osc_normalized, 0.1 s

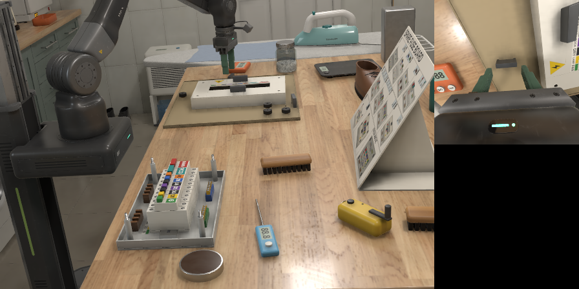R 462 446 924, 0 0 -100, -24 -97 0, 60. Base. Camera 652 -1546 1460, -12 92 -38, 99 9 -10

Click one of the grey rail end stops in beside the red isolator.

[-0.001, 0.000, -0.050, 0.000, 0.000, 0.000, -0.09, 0.000, 0.000, 0.000]
